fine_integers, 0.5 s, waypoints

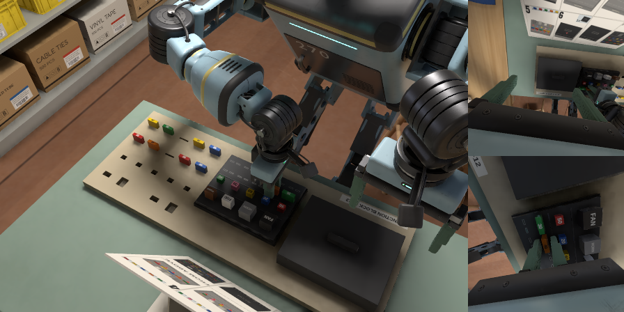R 466 72 52, 0 0 -100, 99 11 0, 20. L 555 332 285, 0 0 -100, 0 -100 0, 110. Camera 941 368 819, -49 -42 -76, -61 79 -3
46624,7210,5186,-20904,-23423,56,1979,55474,33213,28527,31372,2,-12,11000

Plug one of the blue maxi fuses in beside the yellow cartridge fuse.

46698,6726,7487,-20902,-23428,50,1979,55457,33205,28543,31372,-2,-5,11000
